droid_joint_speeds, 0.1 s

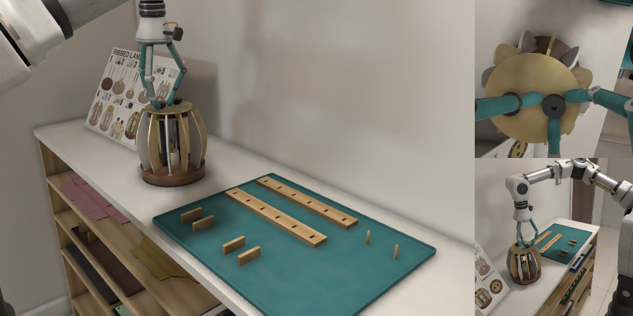R joints 118 3 -108 77 -62 81 84, 490 151 204, 0 1 -100, -96 27 0, 30, tips 0 -22 199, 20 9 199, -17 10 199. Torso joints 341. Base. Camera 59 -778 478, 54 75 -39, 81 -58 -1

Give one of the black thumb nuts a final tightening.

[0.00, 0.00, 0.00, 0.00, 0.00, 0.00, 0.00, 0.81, 0.000, 0.000, 0.000, 0.002, 0.015, 0.001, -0.013, 0.004, 0.000, 0.000, 0.000, 0.000, 0.00]
